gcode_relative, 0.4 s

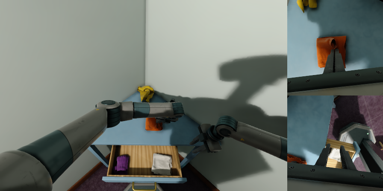R 372 -288 872, -1 24 -97, -100 -7 0, 35. L 563 -104 831, 26 26 -93, -2 -96 -28, 3. Base. Head 0 49. Camera 133 -4 1596, 66 0 -75, 0 -100 0

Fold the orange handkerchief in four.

T2 G91 G1 X0.1 Y-8.2 Z-3.1 A-4.1 B0.8 C0.0 S27.9
